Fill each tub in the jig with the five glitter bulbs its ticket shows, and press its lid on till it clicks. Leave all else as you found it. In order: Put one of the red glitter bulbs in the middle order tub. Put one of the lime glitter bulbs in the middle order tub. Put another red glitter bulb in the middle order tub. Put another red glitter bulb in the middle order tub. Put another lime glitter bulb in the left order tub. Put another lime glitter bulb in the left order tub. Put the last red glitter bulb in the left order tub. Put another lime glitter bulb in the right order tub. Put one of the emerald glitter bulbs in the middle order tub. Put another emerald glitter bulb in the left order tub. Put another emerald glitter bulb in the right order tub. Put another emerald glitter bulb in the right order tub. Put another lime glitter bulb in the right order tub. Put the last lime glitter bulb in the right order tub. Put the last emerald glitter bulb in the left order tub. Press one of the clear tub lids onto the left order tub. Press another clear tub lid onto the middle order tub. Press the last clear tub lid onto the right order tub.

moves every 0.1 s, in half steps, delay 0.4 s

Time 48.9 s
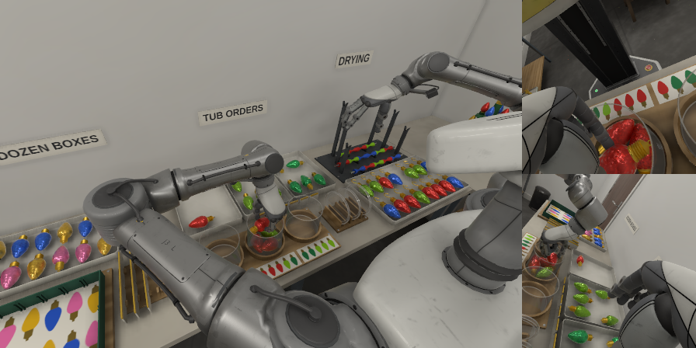C538 R587592431483599499402483492104t509490633i525612635m507613635r489613631e689560386 L503648374479596521434470569020t514476634i516428635m507452568r488453560e435586328

Lt501489498
Lt501489498
Lt501489498
Lt501489498
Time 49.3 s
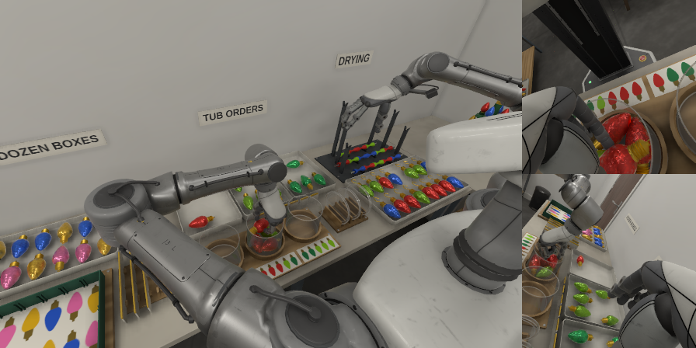C538 R586592431483599499402483492104t509490633i525612635m507613635r489613631e689560386 L503649375476594525436465568020t514476634i516428635m507452568r488453560e435587328

L498500498t501489498
Lt501489498
L498500498t501489498
Lt501489498
Lt501489498
Lt500491499i501509498
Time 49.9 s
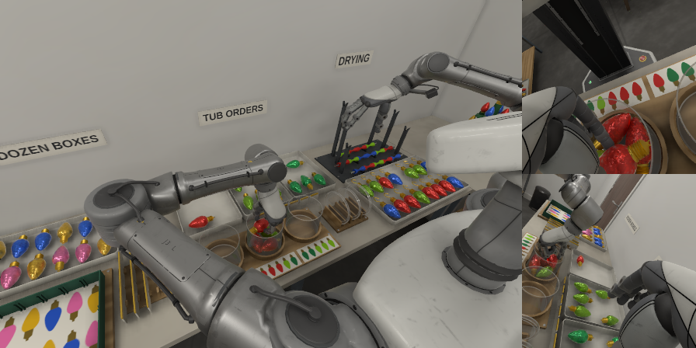C538 R586592431483599499402483492104t509490633i525612635m507613635r489613631e689560386 L503649375476594525436465568020t514476634i516428635m507452568r488453560e435587328

Lt500497499i500504499
Lt500501500i500499500
L498496496
L498494496
Lt500501500i500499500
